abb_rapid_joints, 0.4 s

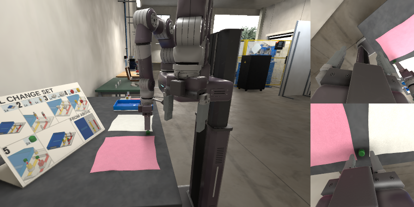R joints -52 39 36 113 1 -9 54, 218 16 890, 0 0 -100, -5 -100 0, 47. L joints 66 6 14 147 1 12 -27, 141 375 1069, 1 1 -100, 64 -77 0, 94. Torso joints 833. Base. Camera 265 749 1236, -11 -95 -29, -99 12 1
T_ROB_R: MoveAbsJ [-52.2,39.4,35.9,113.5,0.6,-9.0,54.2], vmax, fine, tool0;
T_ROB_R: g_MoveTo 46.5;
T_ROB_L: MoveAbsJ [66.5,6.5,14.5,146.7,0.6,11.7,-27.3], vmax, fine, tool0;
T_ROB_L: g_MoveTo 94.0;
Set_torso [833.3];
Set_base [0.0,0.0,0.0];

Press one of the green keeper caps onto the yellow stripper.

T_ROB_R: MoveAbsJ [-52.5,40.6,36.2,112.6,0.6,-9.7,54.6], vmax, fine, tool0;
Set_base [0.1,0.1,0.0];
